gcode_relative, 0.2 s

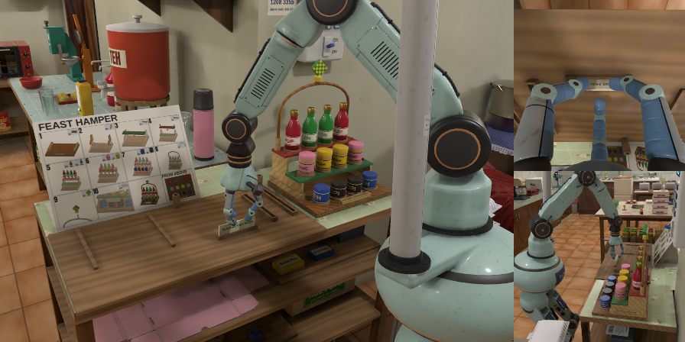R 369 265 65, 1 0 -100, 53 85 0, 31, tips 0 -24 146, 21 12 146, -20 12 147. Base. Camera -483 810 634, 75 -53 -40, -56 -82 3

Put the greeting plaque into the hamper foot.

G91 G1 X0.3 Y0.4 Z-13.2 A0.0 B0.0 C0.0 S22.4
M100 (thumb) 0.0 3.8 0.0
M100 (index) -3.4 -2.7 0.0
M100 (middle) 3.7 -1.6 0.0
